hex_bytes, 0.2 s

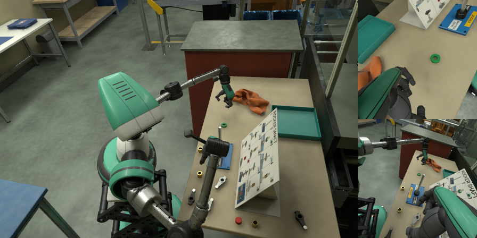R 13 772 642, -34 93 11, 41 5 91, 34, tips 15 13 125, 15 79 126, 6 43 74, -10 40 66, -22 39 60. L 157 1009 1247, -42 91 4, -66 -34 67, 32, tips 16 -15 108, 15 -80 110, 6 -44 74, -10 -40 66, -21 -39 60. Base. Camera 1922, -8 66 75, 99 12 0

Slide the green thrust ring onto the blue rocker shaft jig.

7608ED85E8B47ED66BB467FF8228028067D57FA8017F97EC8008007F38008008008FB69A8799208E3904B427FE7F37F87FF8117E97FA7FA7F08008008007F98007F1800800800
